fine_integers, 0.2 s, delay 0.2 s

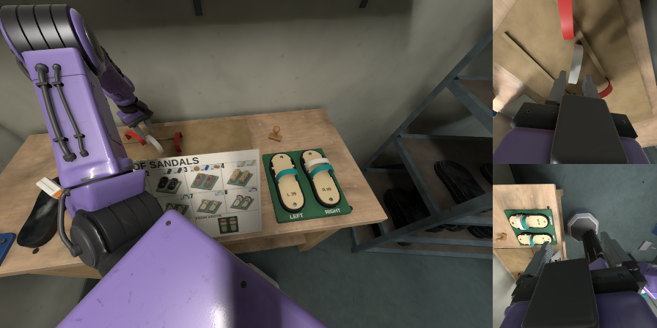R 420 -260 449, 0 0 -100, -62 -78 0, 94. L 323 678 106, 0 0 -100, 100 -8 0, 34. Base. Head 34 55. Camera 109 40 650, 47 32 -82, 56 -83 0
41952,-26033,44946,29660,-10335,-33,9400,32277,67820,10617,-23121,-21244,-9,3406,0,0,0,5938,9647

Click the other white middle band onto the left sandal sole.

41999,-25993,44939,29657,-10335,-38,9400,32367,67898,7431,-23166,-21295,7,3406,-1,-2,-1,5929,9635
